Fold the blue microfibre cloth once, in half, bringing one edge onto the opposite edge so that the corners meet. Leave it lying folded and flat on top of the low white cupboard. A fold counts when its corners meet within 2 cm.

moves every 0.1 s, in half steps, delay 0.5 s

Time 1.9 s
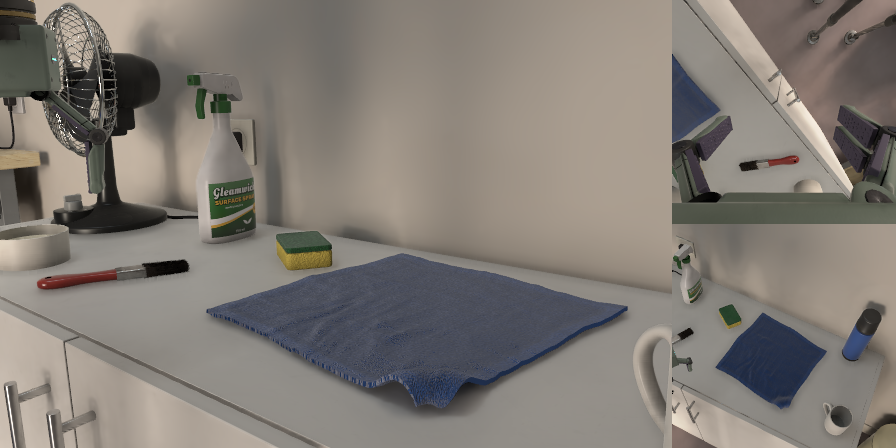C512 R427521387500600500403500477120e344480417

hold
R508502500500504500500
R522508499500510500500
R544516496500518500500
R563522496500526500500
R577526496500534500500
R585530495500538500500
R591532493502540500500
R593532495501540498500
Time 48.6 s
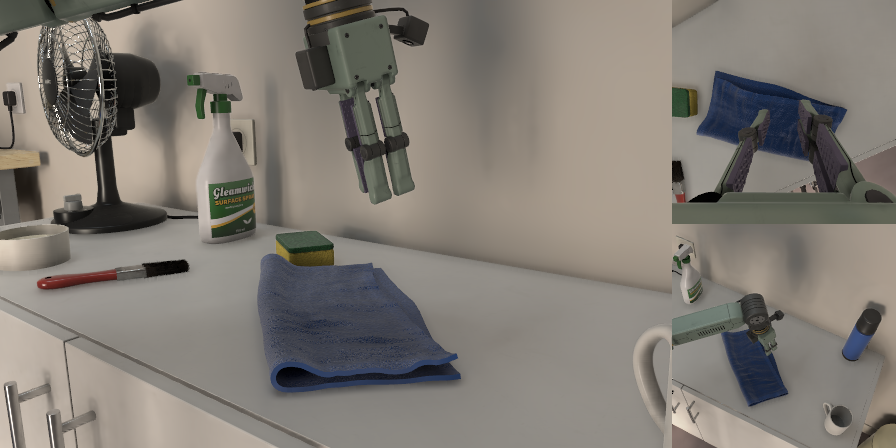C512 R510520401522597509540500408036e409483388

hold
hold
hold
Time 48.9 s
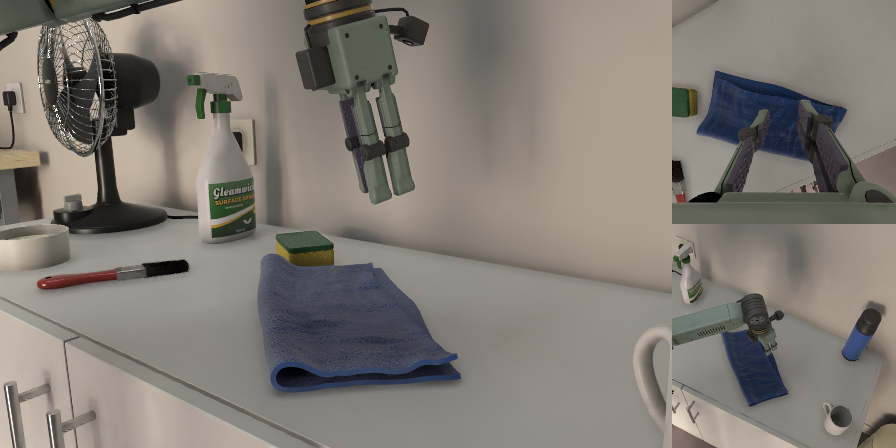C512 R510520401522597509540500408036e409483388

done
